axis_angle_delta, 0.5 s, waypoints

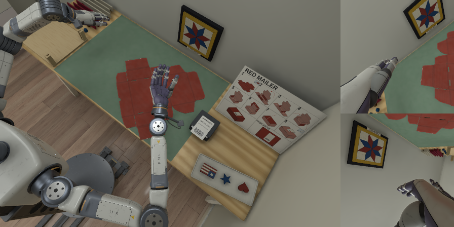R 649 -266 1182, 73 12 67, 41 71 -58, 96, tips 15 -12 123, 21 106 124, 4 106 125, -13 107 122, -28 104 102. L 627 168 1120, 0 0 -100, -100 0 0, 29, tips 55 -104 75, 27 -144 97, 4 -153 102, -18 -145 97, -40 -120 88. Base. Camera 267 -510 1837, 34 20 -92, 60 -80 5

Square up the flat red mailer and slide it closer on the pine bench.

right position: 4.8 -3.2 -8.2; rotation: 0.86 0.47 -0.21 60.4; thumb: 0.0 0.0 0.0
left position: 0.0 0.0 0.0; gripper: 3.0; thumb: 0.0 0.0 0.0; index: 0.0 0.0 0.0; middle: 0.0 0.0 0.0; ring: 0.0 0.1 0.0; little: 0.0 -0.3 -0.3
base: 0.0 0.0 0.0
